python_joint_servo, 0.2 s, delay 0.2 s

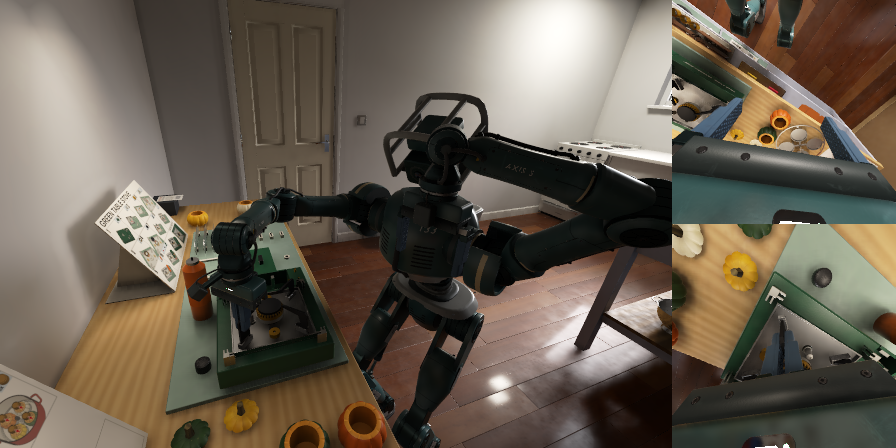R joints 102 14 -91 57 -81 97 21, 578 -90 139, 1 0 -100, 39 -92 0, 4. L joints 155 42 -110 106 142 -102 62, 309 171 327, 0 0 -100, 0 100 0, 110. Torso joints 313. Base. Camera 777 419 618, -62 -67 -42, -74 67 2
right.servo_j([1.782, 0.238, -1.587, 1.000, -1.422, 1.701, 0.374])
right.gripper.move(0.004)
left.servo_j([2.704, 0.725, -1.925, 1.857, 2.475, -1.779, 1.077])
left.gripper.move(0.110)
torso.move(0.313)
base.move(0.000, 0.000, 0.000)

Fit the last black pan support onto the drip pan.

right.servo_j([1.774, 0.239, -1.590, 1.005, -1.426, 1.692, 0.377])
right.gripper.move(0.000)
